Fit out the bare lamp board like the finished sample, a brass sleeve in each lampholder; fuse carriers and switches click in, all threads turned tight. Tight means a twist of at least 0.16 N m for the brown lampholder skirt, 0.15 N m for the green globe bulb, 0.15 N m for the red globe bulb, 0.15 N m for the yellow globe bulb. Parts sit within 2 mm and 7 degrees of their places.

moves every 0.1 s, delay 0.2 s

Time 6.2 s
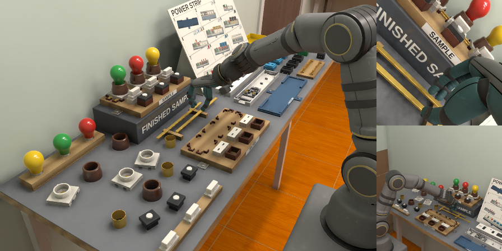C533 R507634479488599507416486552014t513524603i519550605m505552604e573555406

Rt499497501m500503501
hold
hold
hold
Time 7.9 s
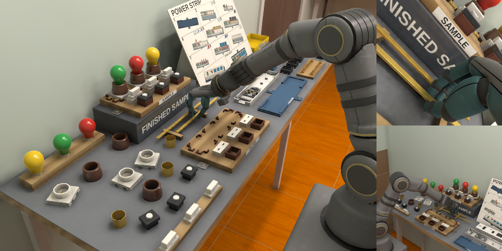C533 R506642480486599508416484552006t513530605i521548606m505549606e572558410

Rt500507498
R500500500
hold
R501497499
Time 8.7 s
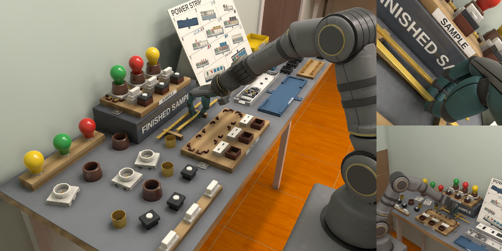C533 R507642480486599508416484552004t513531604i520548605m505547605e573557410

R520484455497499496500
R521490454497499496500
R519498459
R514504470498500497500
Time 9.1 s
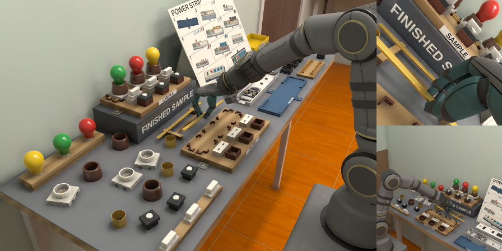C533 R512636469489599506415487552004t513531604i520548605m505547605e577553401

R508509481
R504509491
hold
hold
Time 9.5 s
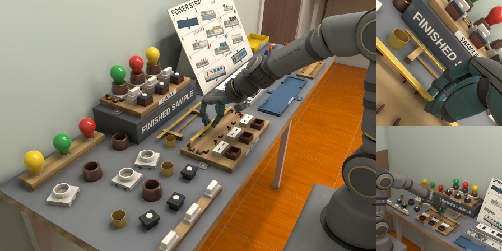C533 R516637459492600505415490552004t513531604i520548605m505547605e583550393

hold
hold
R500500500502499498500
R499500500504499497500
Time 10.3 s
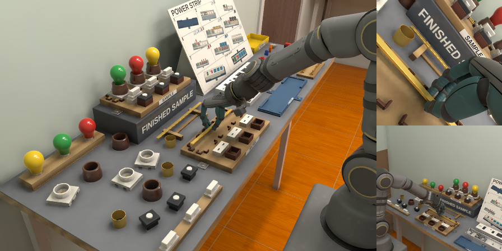C533 R516638458495600508414491551004t513531604i520548605m505547605e583550393

R500504500
R500504500
hold
hold
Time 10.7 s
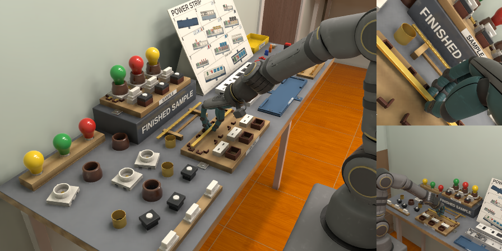C533 R516639458495599509414491551004t513531604i520548605m505547605e583550393

hold
hold
R499500501500501500500
hold
hold
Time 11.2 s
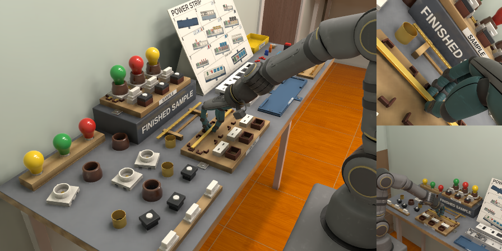C533 R516640458495599509414491551004t513531604i520548605m505547605e583550394

R499500500500501500500
hold
hold
hold
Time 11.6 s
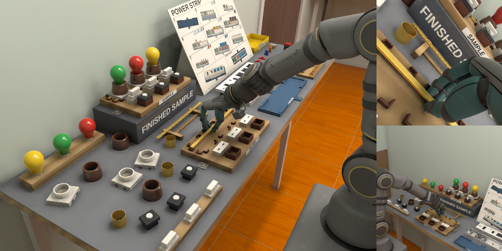C533 R516640458495599509415491552004t512531604i520548605m505547605e582550394

hold
hold
R500500501500501500500
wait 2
R500500500
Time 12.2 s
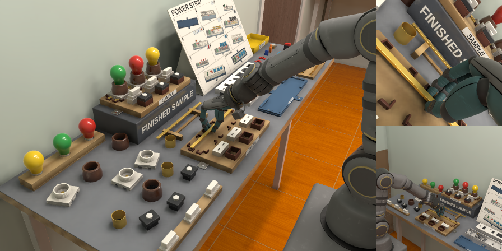C533 R516640458495599509415491552004t512531604i520548605m505547605e582550393

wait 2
Rt501504499i500499500m500498500
Rt500499500i500499500m500499500
Ri500501500m500501500
Rt500498500i500502500m500501499
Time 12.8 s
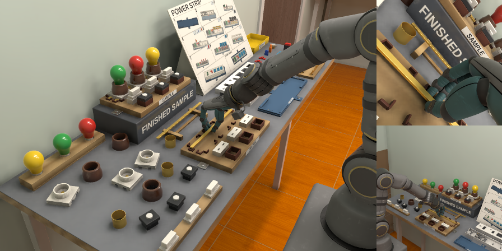C533 R516640458495599509415491553005t512531604i520548605m506548605e583550393

Rt500497500i500503500m500502499
Rm500503500
Rt500496500
hold
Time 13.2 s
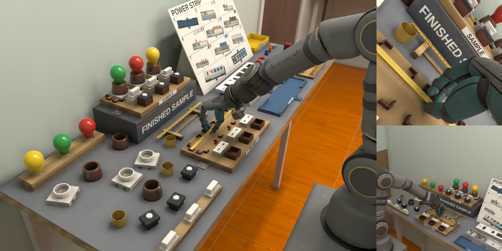C533 R516640458495599509415491553008t512529604i521550605m506549605e583550393

Ri500502500
hold
hold
hold
hold
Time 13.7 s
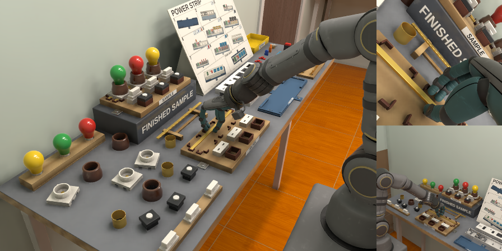C533 R516640458495599509415491553013t512526604i520551605m506552605e583550393

hold
R500500502t501499501
hold
Ri501502501
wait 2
Rt499499500i500502500
R499501500
R499498500
R498493501
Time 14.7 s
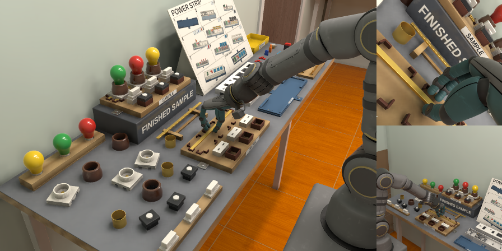C533 R516639458495599509415491553013t513526605i521551605m506552605e583550393

R493488506t499499500i500503501m500501500
R485484513499500501500m500502500
R474486522499499502500i500501500
R462490531498499503500
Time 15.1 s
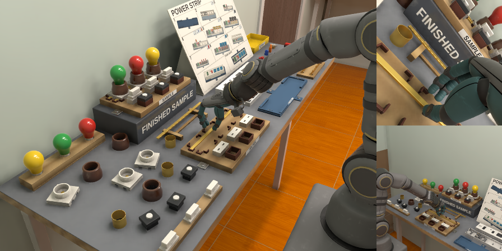C533 R515637459495599509415491553015t512525605i520553605m506552606e583550393

R457497535499499504500
R458503534499500504500t501500500
R466507527499500503500
R476509519
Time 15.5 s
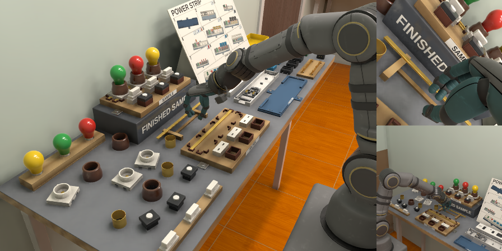C533 R506634467493599507415490552016t512525605i520554605m506554606e576552399

R486508511500500502500
hold
hold
R499500501
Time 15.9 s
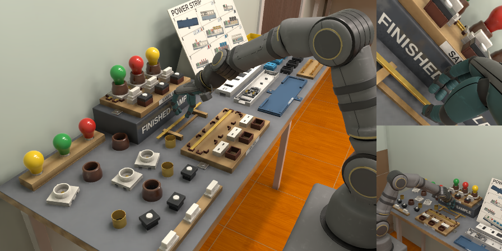C533 R496637474490599506415488552016t513525605i521554605m506554606e569557406

hold
hold
R499503501
R498507501
R498511502
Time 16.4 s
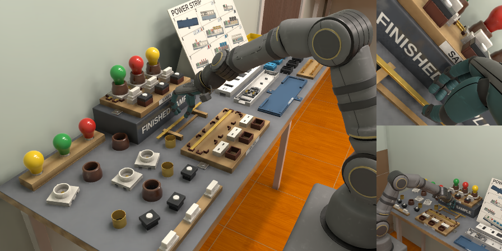C533 R496637475489599507416488552016t513525605i521554605m506554606e569557407

R498512502t500503500i499498500m500497500
R499510501t500505500i499496500m500494500
R499508500i500496500
Rt500505500i500496500m500494500
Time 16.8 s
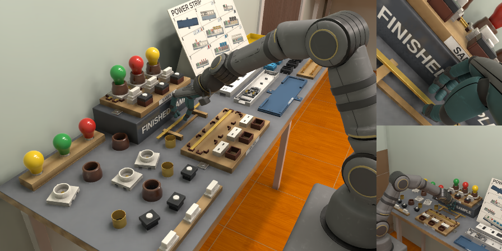C533 R495641475489599507416488552014t513526605i520553605m506552606e568558409

Rt500505500i500496500m500499499
Rt499500500i500496500
Rt500501499i500498500m500498499
Rt500506498m499495499
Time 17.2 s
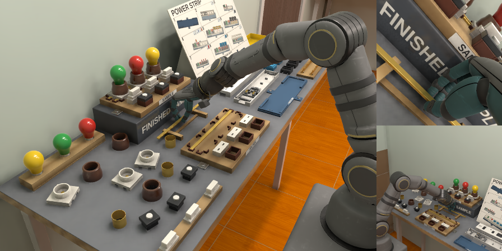C533 R495642475489599507416487552006t513530605i520549605m506548606e568559410

Rt501509498i499498499m499495499
Rt501509498
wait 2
R500495500m500495498
R502489499
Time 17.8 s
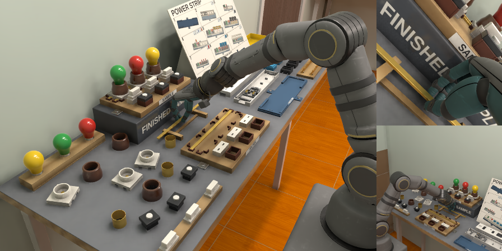C533 R495642475489599507416488552004t513531605i520548605m505548606e568559410

R509482495
R518477490499500499500
R531479481
R543484474499500498500
